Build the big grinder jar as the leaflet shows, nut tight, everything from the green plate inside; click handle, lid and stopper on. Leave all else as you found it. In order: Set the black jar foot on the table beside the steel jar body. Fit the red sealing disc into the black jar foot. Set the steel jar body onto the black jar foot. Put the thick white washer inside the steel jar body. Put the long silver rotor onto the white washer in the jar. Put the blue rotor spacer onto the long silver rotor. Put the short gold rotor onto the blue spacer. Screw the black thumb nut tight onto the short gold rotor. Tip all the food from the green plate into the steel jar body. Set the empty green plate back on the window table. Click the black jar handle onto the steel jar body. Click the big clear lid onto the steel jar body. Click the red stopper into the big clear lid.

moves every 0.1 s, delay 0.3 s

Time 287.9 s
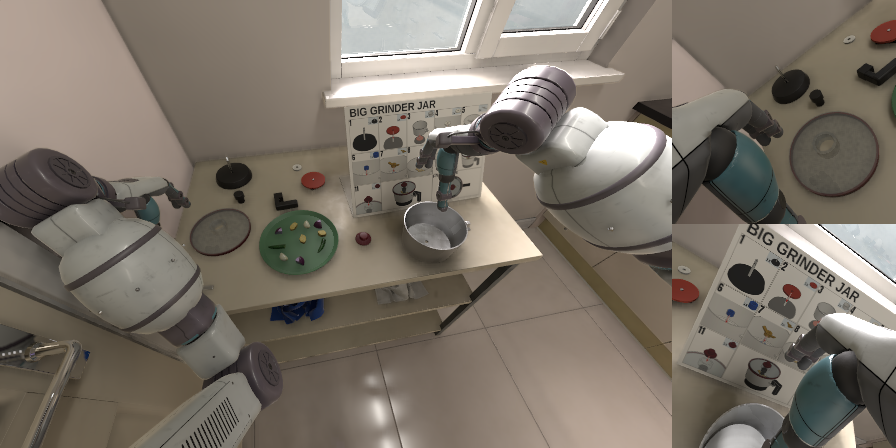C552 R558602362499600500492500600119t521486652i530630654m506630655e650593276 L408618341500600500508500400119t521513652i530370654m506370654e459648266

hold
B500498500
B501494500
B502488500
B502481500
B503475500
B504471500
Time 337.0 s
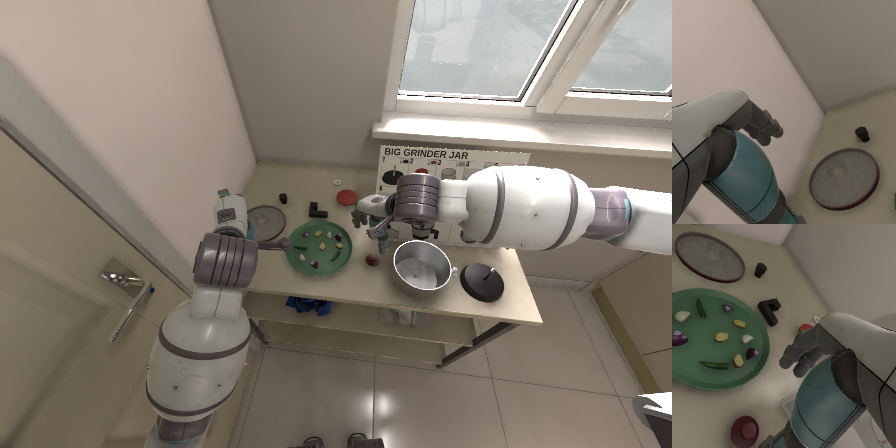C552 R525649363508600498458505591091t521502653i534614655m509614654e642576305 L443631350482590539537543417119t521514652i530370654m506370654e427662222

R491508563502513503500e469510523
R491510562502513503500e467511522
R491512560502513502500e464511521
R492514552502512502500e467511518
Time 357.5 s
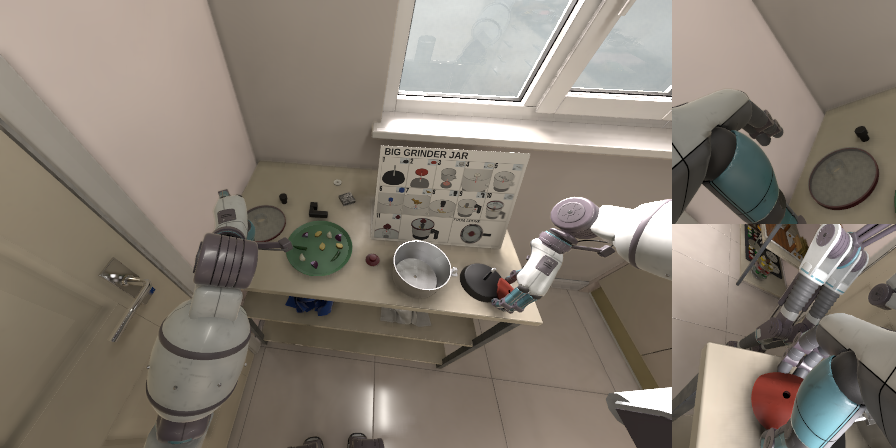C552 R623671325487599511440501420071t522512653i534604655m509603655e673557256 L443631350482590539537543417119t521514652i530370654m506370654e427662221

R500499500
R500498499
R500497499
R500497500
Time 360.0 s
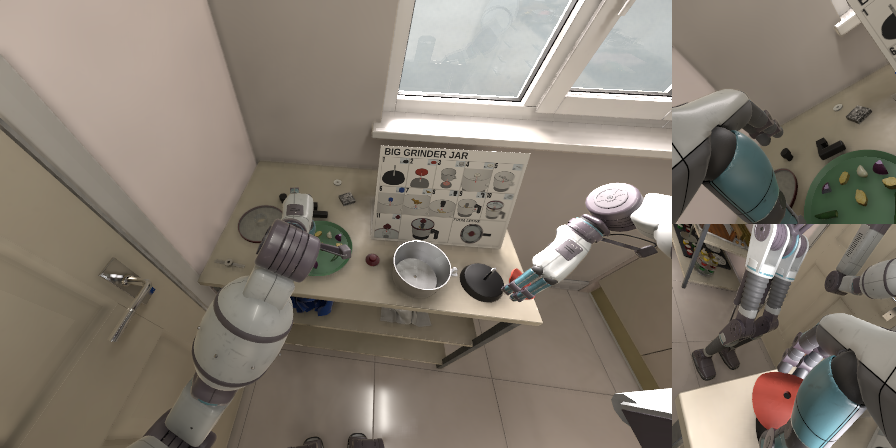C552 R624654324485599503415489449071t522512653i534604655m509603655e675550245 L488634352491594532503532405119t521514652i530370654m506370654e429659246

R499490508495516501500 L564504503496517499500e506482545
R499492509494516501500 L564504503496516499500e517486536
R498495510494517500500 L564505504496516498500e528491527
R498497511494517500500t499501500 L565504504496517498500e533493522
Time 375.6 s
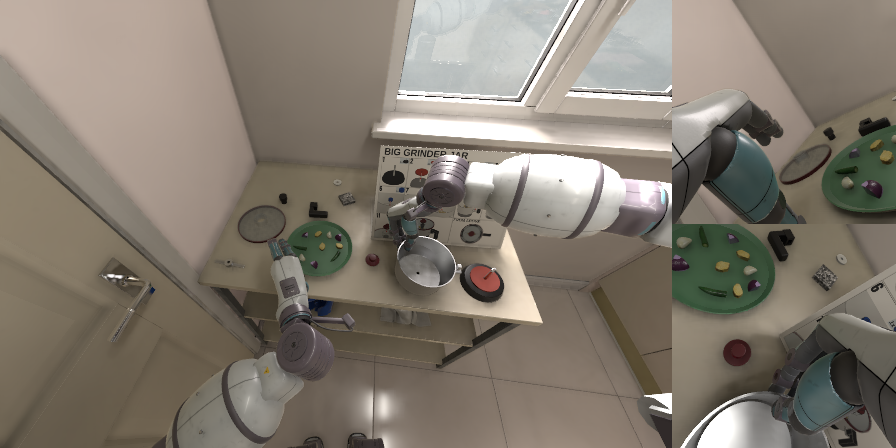C552 R555651354518593468454537581000t521548653i534565654m509567654e655567292 L471653331473577558531564430119t521514652i530370654m506370654e403655212

R553478498499507499500e522482463
R554481498499507500500e520483462
R555481499499507500500e517484463
R554485498499507499500e515486464
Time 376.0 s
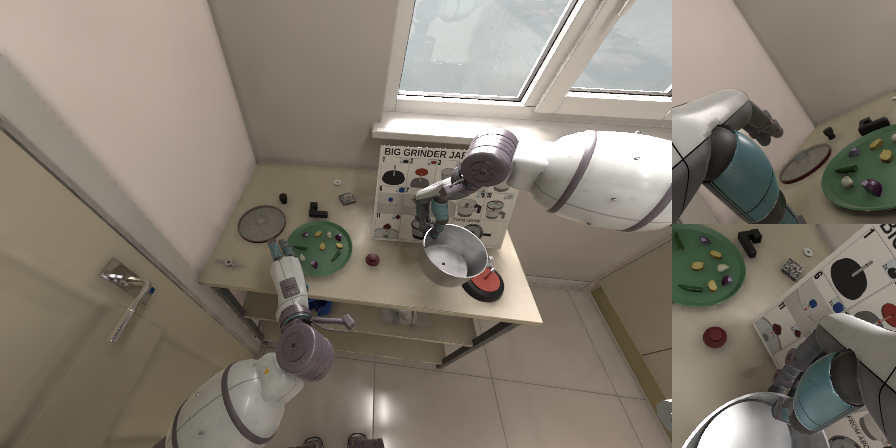C552 R573637353515593467462536585000t521548653i534565654m509567654e664558278 L471653331473577559531564430119t521514652i530370654m506370654e403655212

R552491498499506499500
R546501498499505499500
R528512499499504499500
R510516500
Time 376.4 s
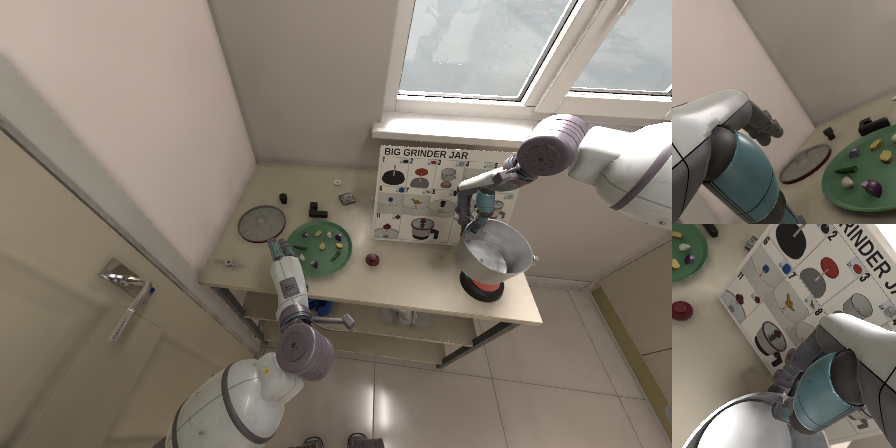C552 R596631353511593466471536589000t521548653i534565654m509567654e671552262 L471653332473576559531564430119t521514652i530370654m506370654e403655213

R500512500
L499500501
hold
hold
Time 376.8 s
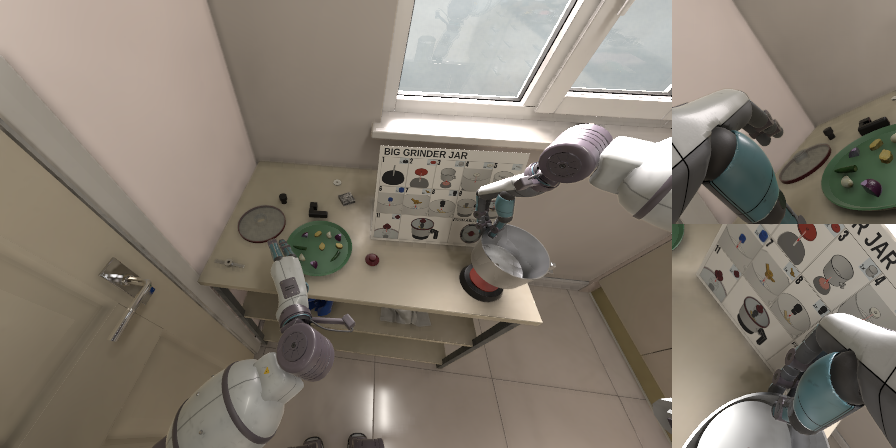C552 R604637352510593465474537589000t521548653i534565654m509567654e672552258 L470653331473577558531564430119t521514652i530370654m506370654e403655212

R500500500499500499500
R499501501498500499500
R498502501497500498500
R499503501497500498500
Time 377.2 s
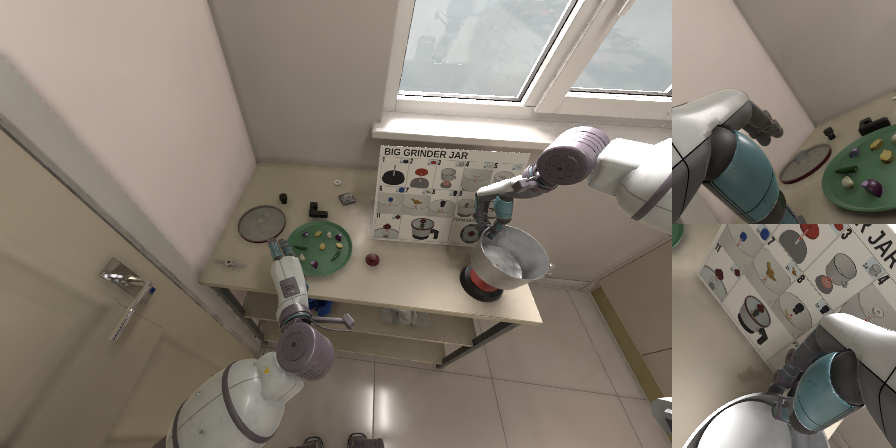C552 R604637352511593465474537589000t521548653i534565654m509567654e672552258 L470653332473576559531564430119t521514652i530370654m506370654e403655213

R499503500498500498500
R500503500498500498500
R500504500
R501504500
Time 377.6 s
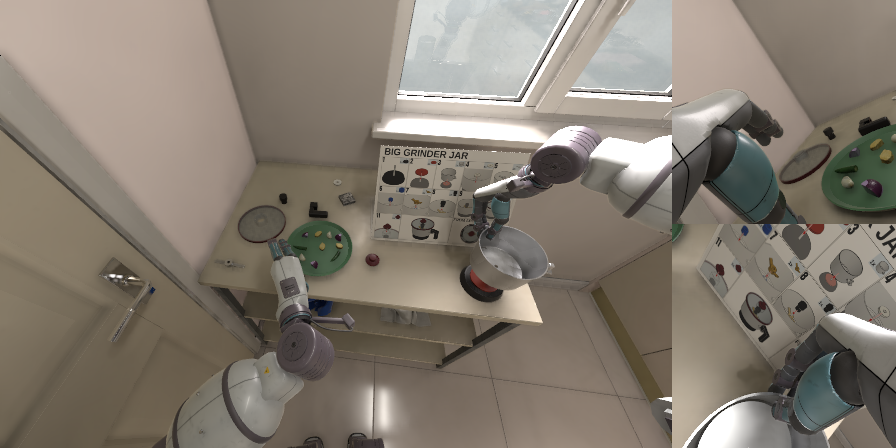C552 R603638352513592462475540588000t521548653i534565654m509567654e672553260 L471653332473577558531564430119t521514652i530370654m506370654e403655212

R501504499t504519493
R500503499
R499503500
R499503500
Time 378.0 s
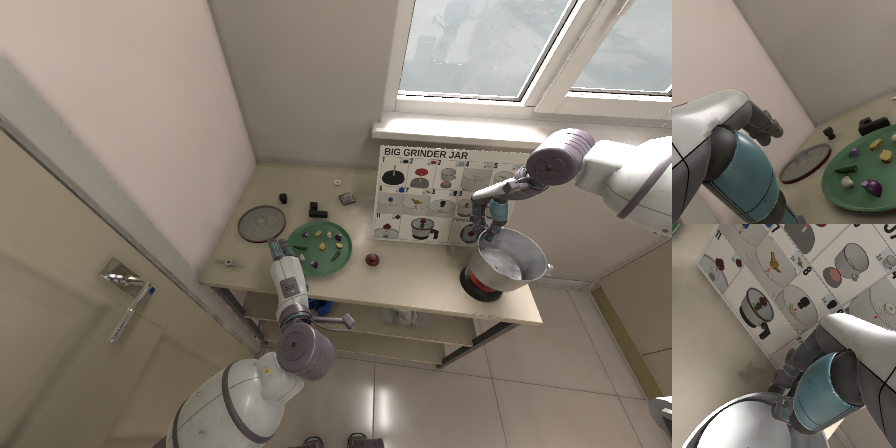C552 R604640352513591461476541588000t521548653i534565654m509567654e671554261 L470653332473577559531564430119t521514652i530370654m506370654e403655212

R500499500
hold
hold
hold
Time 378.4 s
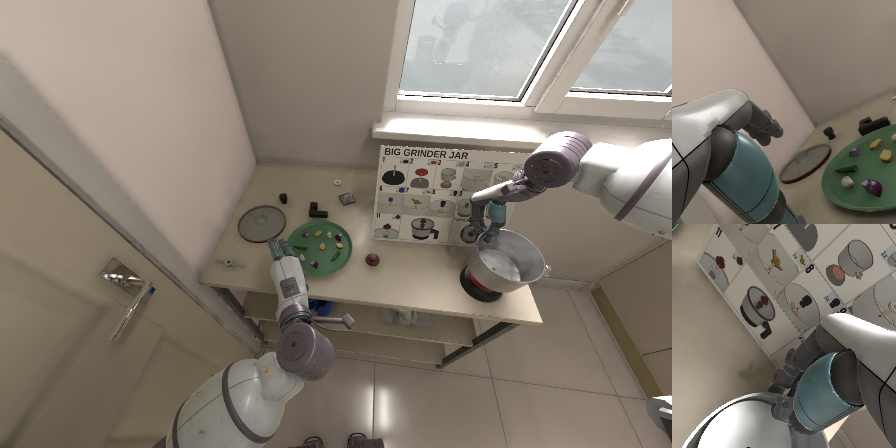C552 R603641352514591461476541588000t521548653i534565654m509567654e671554262 L470653332473577558531564430119t521514652i530370654m506370654e403655212

hold
R500500500
hold
R500496499
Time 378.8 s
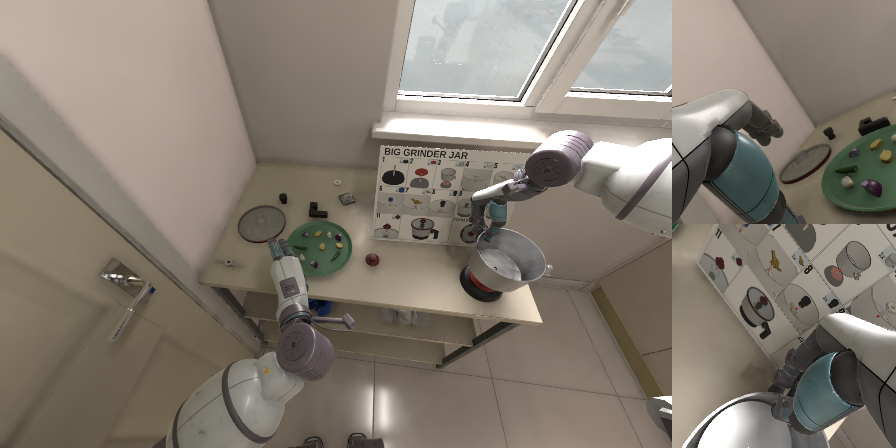C552 R604640352513591461476541588000t521548653i534565654m509567654e671554262 L470653332473577559531564430119t521514652i530370654m506370654e403655212

R500491499
R499490500500500500500
R497495500
R497498501
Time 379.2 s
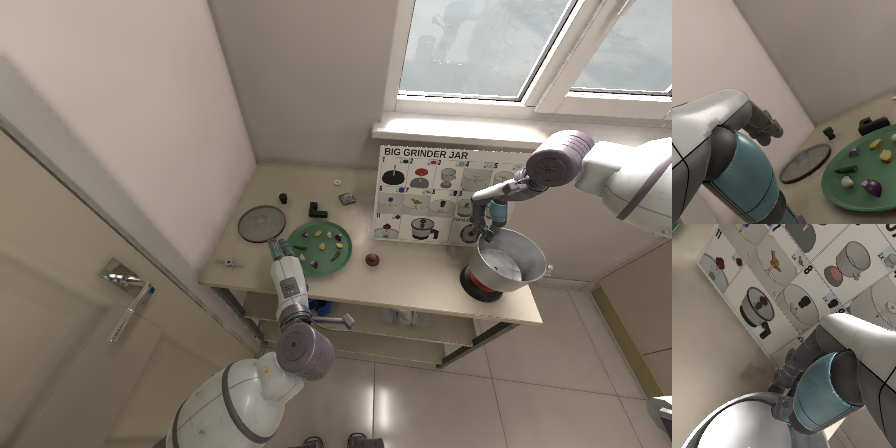C552 R604639352513591461475541588000t521548653i534565654m509567654e671554261 L470653332473577559531564430119t521514652i530370654m506370654e403655212

hold
hold
hold
hold
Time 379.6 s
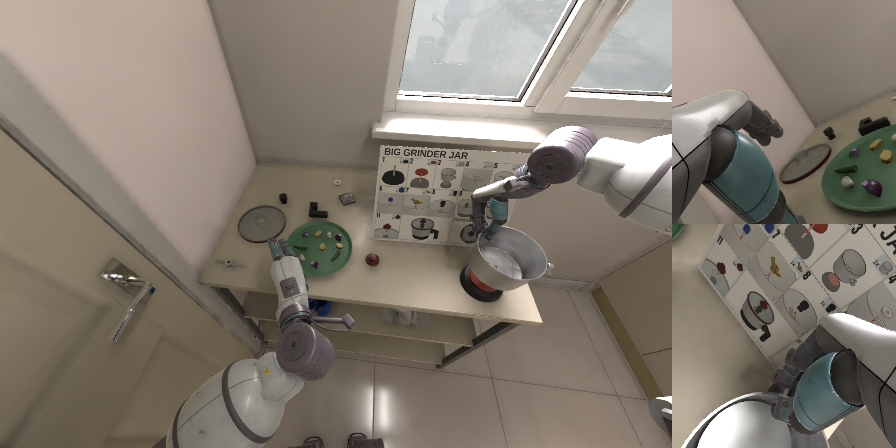C552 R603638352513591462475540588000t521548653i534565654m509567654e671554261 L470653332473577559531564430119t521514652i530370654m506370654e403655212

R500500500
R501500500
R501501500
R501502500
R501503500
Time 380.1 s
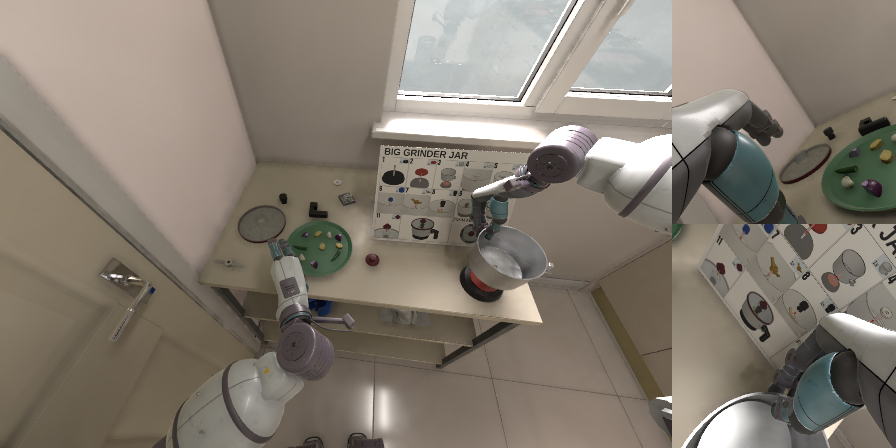C552 R603638352513591462475540588000t521548653i534565654m509567654e671554261 L470653332473577559531564430119t521514652i530370654m506370654e403655212

R501503500
R500504499
R500504499
R499503500
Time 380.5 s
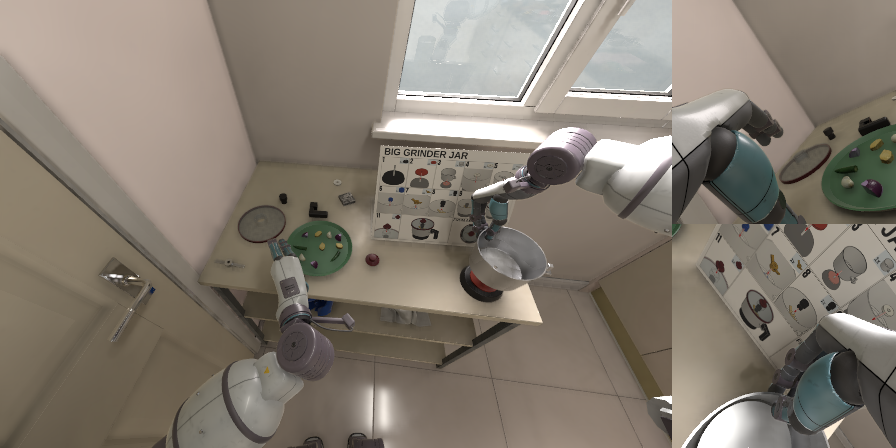C552 R603639352513591462475540588000t521548653i534565654m509567654e671554261 L470653332473577559531564430119t521514652i530370654m506370654e403655212

R499501500500500501500
R500499500
hold
hold
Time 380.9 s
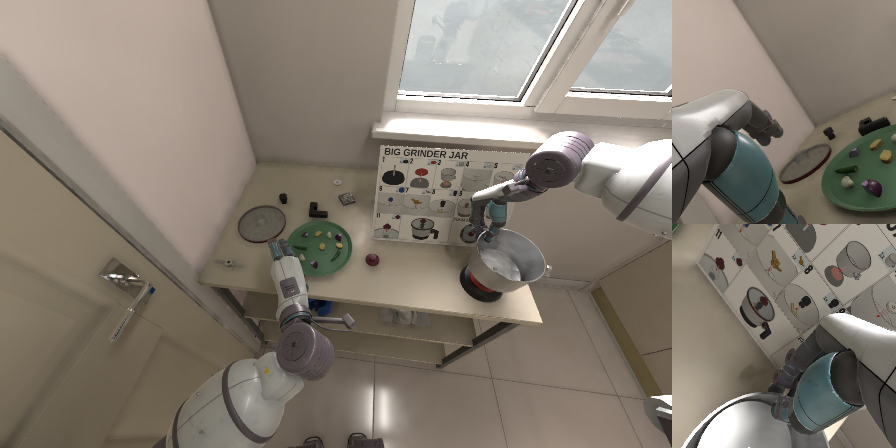C552 R603641352513591462475540588000t521548653i534565654m509567654e671554261 L470653332473577559531564430119t521514652i530370654m506370654e403655212

R499503500
R499509500
R500514500
R500516500
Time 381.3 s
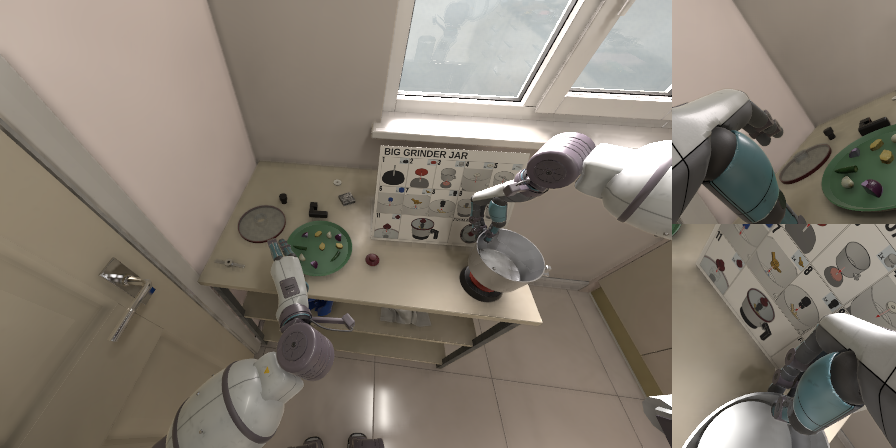C552 R603641352512592462475540588000t521548653i534565654m509567654e671554261 L470653332473577559531564430119t521514652i530370654m506370654e403655212

R500517500
R500516500
R500513500
R500509500
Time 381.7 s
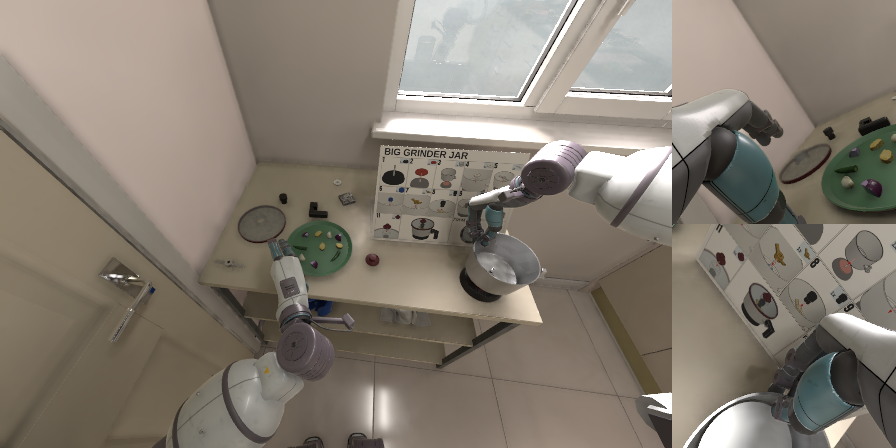C552 R603647352512592462475540588000t521548653i534565654m509567654e671556262 L470653332473577558531564430119t521514652i530370654m506370654e403655212

R500505500
hold
hold
Rt503518493
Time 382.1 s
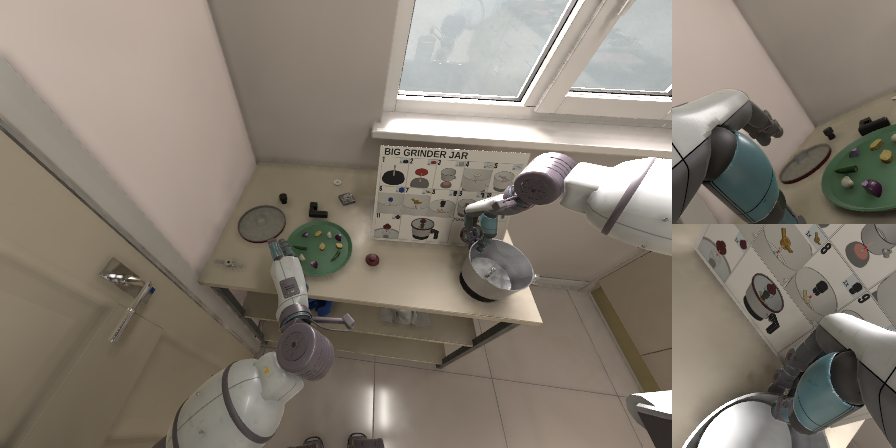C552 R603653352512592462475540588000t521548653i534565654m509567654e670557263 L470653332473577559531564430119t521514652i530370654m506370654e403655212

R500500500t501509497i498495498m500496498
Rt500499500i500501500m500501500
hold
Rm500501500
Rt501500500i500501500m500501500
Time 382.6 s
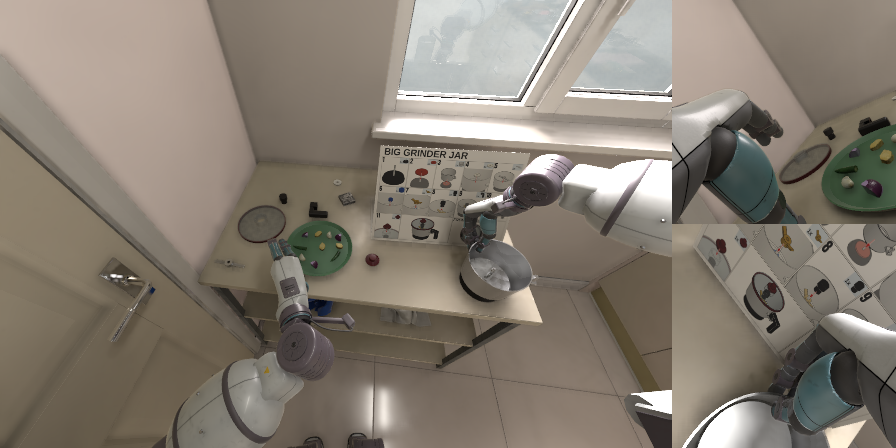C552 R603653352512592462475540588000t521547653i534565655m509567654e670557263 L470653332473577559531564430119t521514652i530370654m506370654e403655212

Rt500499500i500502500m500502500
Rt500495500i500506500m500505500
Rt500491500i500513500m500509501
Rm500509501
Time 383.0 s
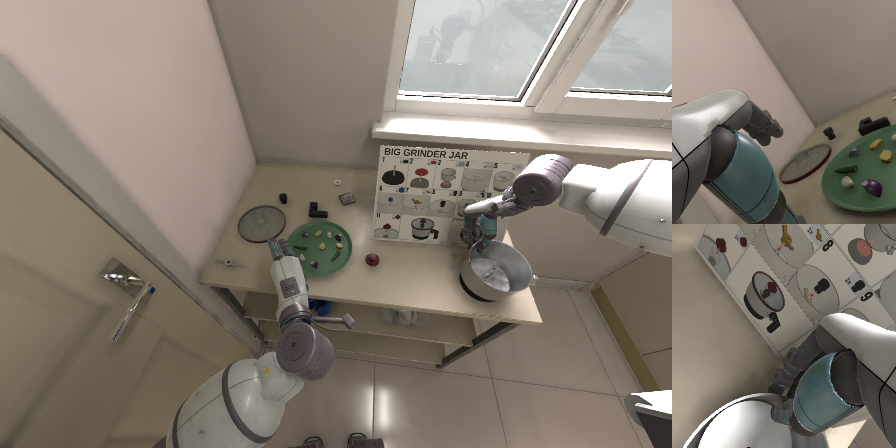C552 R603653352512592462475540588002t521545653i534567655m509569654e670558263 L470653332473577559531564430119t521514652i530370654m506370654e403655212

hold
Ri500502500
hold
R500493500
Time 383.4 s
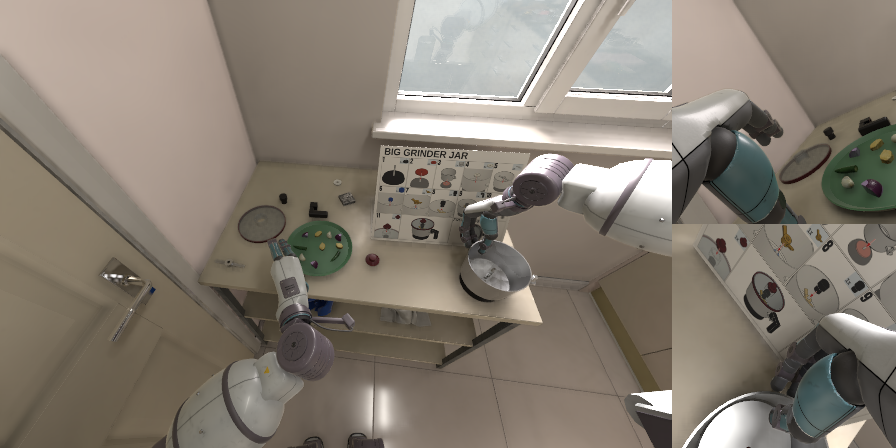C552 R603653352512592462475540588021t521537653i534579655m509578655e670558263 L470653332473577559531564430119t521514652i530370654m506370654e403655212

R500482500
R500474500
R500473499
R500480500
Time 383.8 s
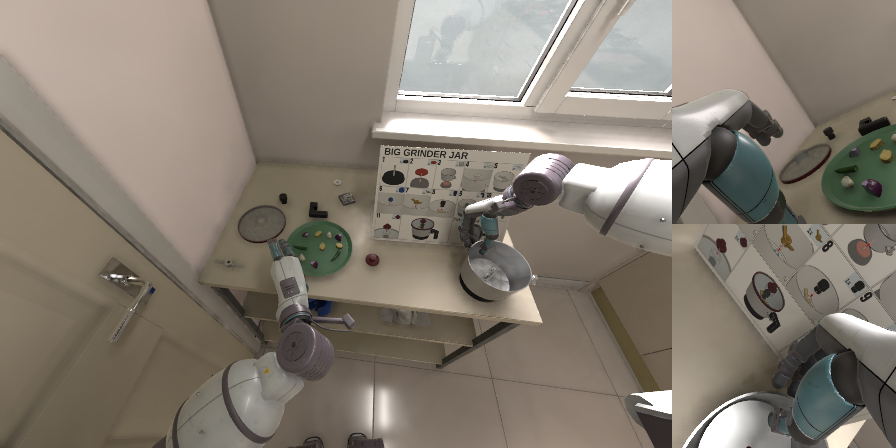C552 R603651352512592462475540588023t521536653i534580655m509580655e671557262 L470653332473577558531564430119t521514652i530370654m506370654e403655212

R500490501
hold
hold
hold
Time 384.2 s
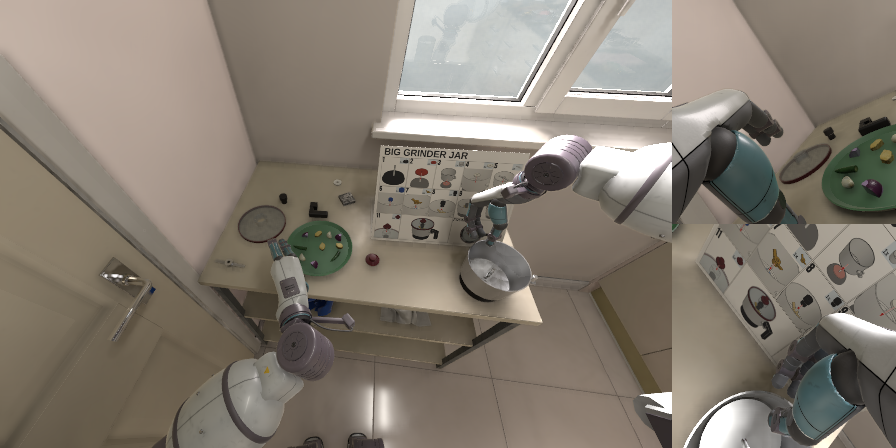C552 R603641353512592462475540588023t521536653i534580655m509580655e671555261 L471653332473576559531564430119t521514652i530370654m506370654e403655213

Rt500498501i499503501m500499499
Rt500487502i498516503m499488490
Rt500469502i496532502m498477470
Rt501462500i493538499m499477452
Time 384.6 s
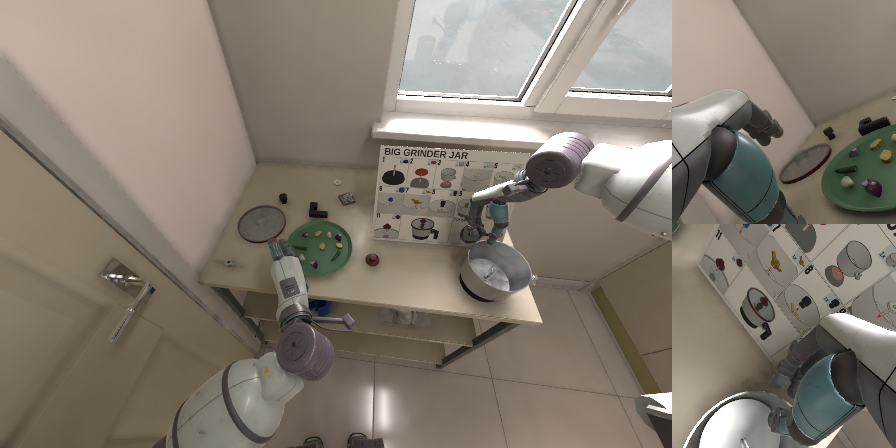C552 R603641352512592462475540588024t521536653i534580655m509579655e671555261 L470653332473577559531564430119t521514652i530370654m506370654e403655212

Rt501464497i494531496m500489453
Rt500478496i492519495m501498475
Ri494508497m501499491
Rm501500495
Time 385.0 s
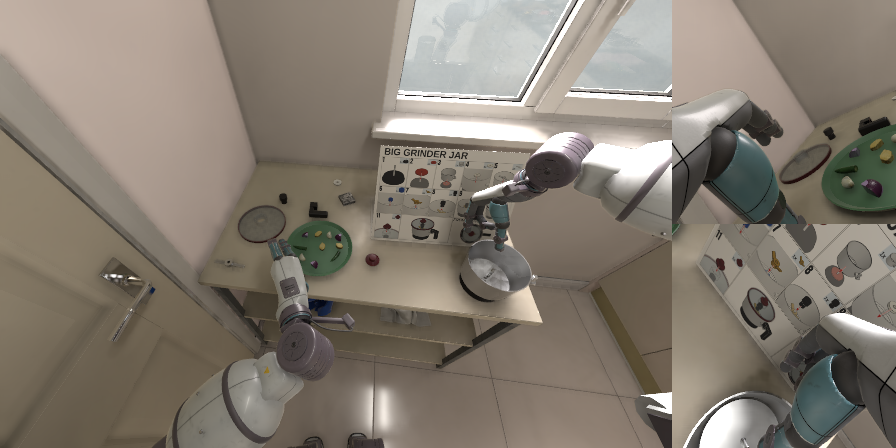C552 R603641352512592462475540588070t522497655i527621656m507554606e671555261 L470653332473577559531564430119t521514652i530370654m506370654e403655212

hold
Rt500499500
hold
hold
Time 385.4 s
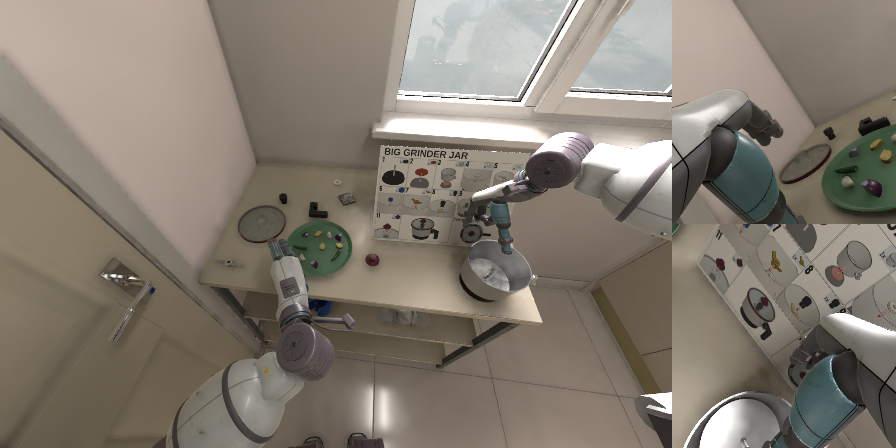C552 R603641352512592462475540588085t521487652i522629653m508554594e671555261 L470653332473577559531564430119t521514652i530370654m506370654e403655212

hold
hold
R485500501502503499500t500505502i500490502
R468499502503506498500t500509502i500487502e494504517
R453499503504509497500t500511501i500486501e489507529
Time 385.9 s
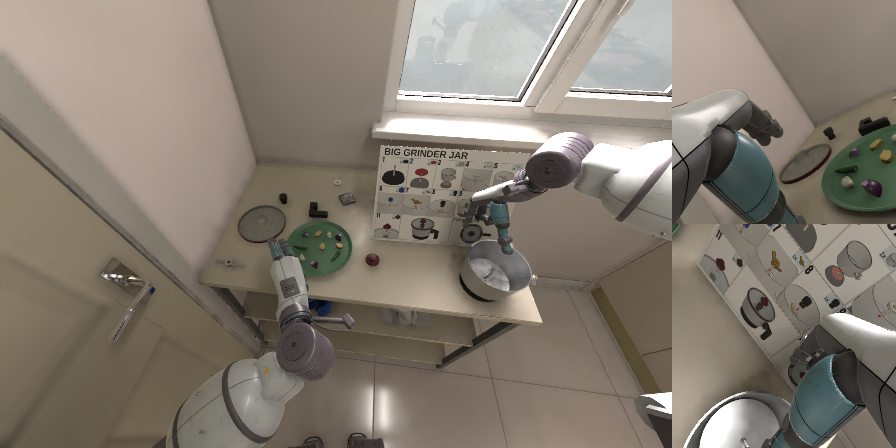C552 R603641352512592462475540588086t521486652i521629653m509554593e671555261 L470653332473577559531564430119t521514652i530370654m506370654e403655212

R444498504505511497500t500511500i500489500
R440499504505512497500t500510500i500490500
R439498505506512497500t500510500i500490497
R439499504506512497500t500510500i501489491e470518549
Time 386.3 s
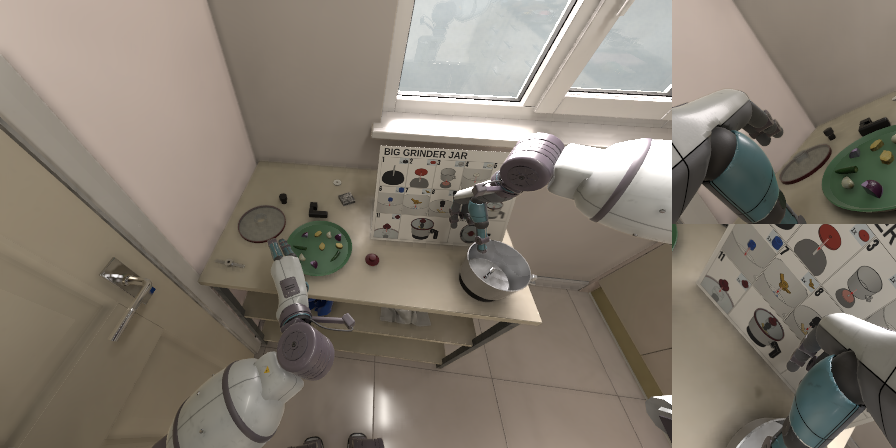C552 R585641353511593465488536593065t522498654i522613655m509554593e667558272 L471653332473577558531564430119t521514652i530370654m506370654e403655212

R439499504505512497500t500509497i502490486e465517552
R439498507505512497500t500510491i502491484e459518553
R440499510505512497500t501510485i501497492e453520552
R442498516505512498500t502509483i501496495e449518550
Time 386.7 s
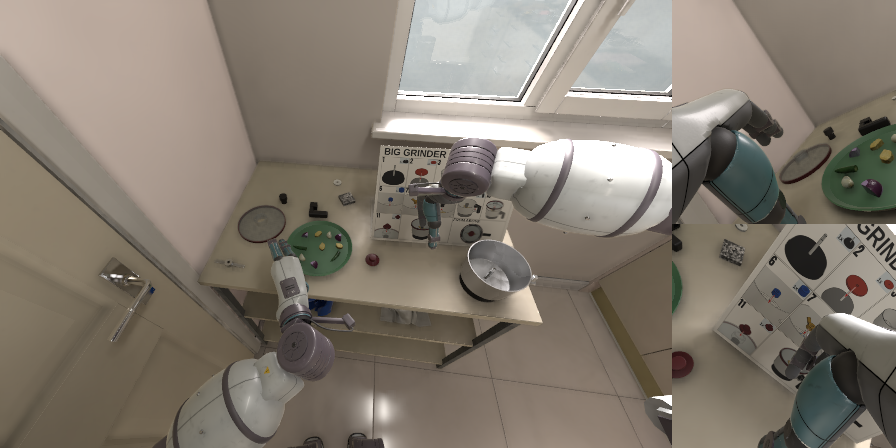C552 R558640356509595472507528596044t522511653i523597646m509554593e654566293 L470653332473576559531564430119t521514652i530370654m506370654e403655213

R445499522505513498500t502504490i501497498e446515548
R450499531505513498500t501504494e444513543
R454498538506512498500t500501499i500500499e445509538
R461499545506512498500t500505499i500496499m500500498e448506532
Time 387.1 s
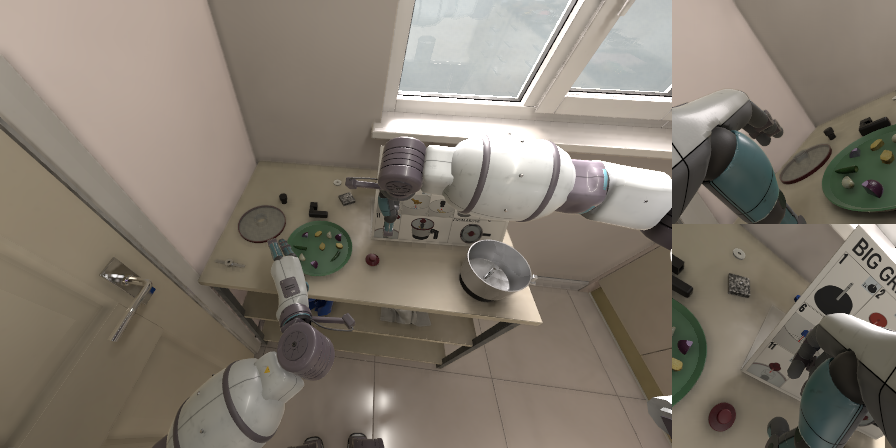C552 R533640362508597477526520594030t524523635i525591635m509554593e633574315 L471653332473577558531564430119t521514652i530370654m506370654e403655212

R469500550505512498500t500501499i500499500m499500500e452504526
R477498555505513499500t500501500i500498500m499500500e457500521
R483500557506513500500t500500499i500502501m500500501e460499518
R487502558506512499500e461500516
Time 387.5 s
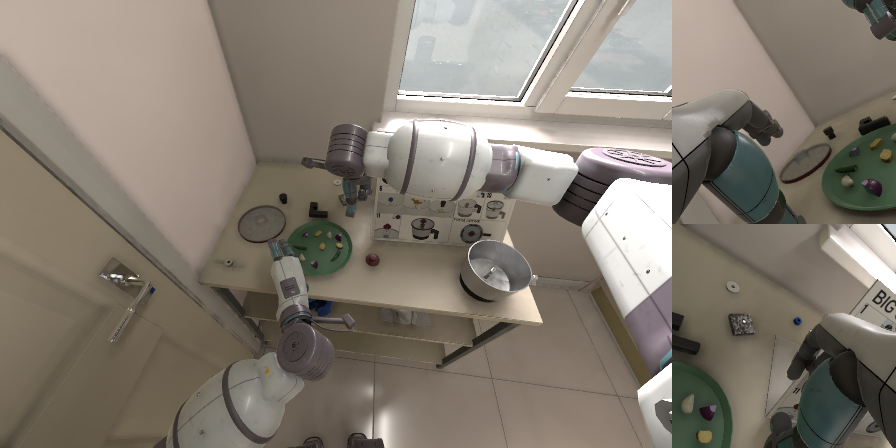C552 R516639382507598483544513589025t524526634i525588634m508554592e610577329 L471653332473576559531564430119t521514652i530370654m506370654e404655212

R488503559506512499500e459500515
R489508559506513500500e457501513
R490515558506513500500e454504511
R490523554506512500500e451507508
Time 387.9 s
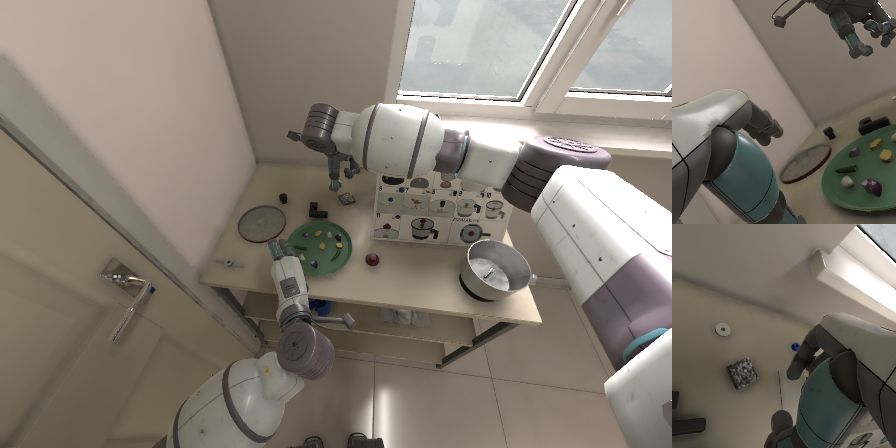C552 R508639407505599488561506579025t524526633i525590635m508554593e591576337 L470653332473576558531564430119t521514652i530370654m506370654e403655213

R491531549506512500500e448511505
R494541539506512500500e450516500
R496548528506512501500e454520496
R499544517506510501500e465519494
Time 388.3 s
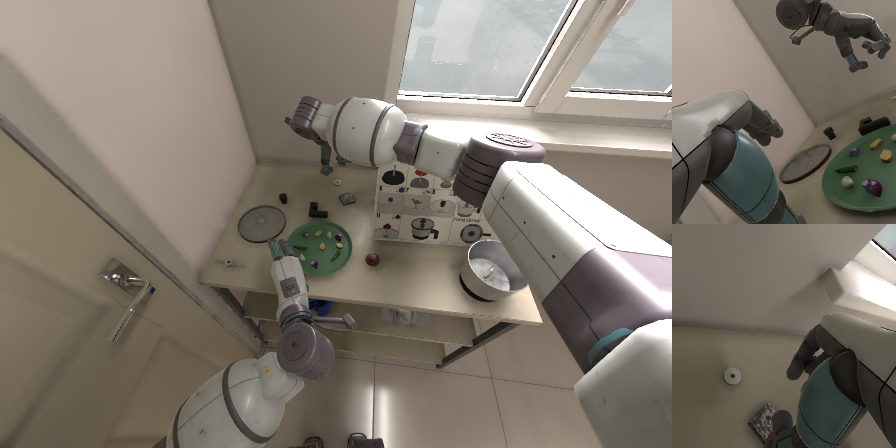C552 R503648430503600494575502566025t524526633i525590635m508554593e568579340 L470653332473576558531564430119t521514652i530370654m506370654e403655212

R501534508505507500500e477515494
R503520502503504500500
R503508500
hold
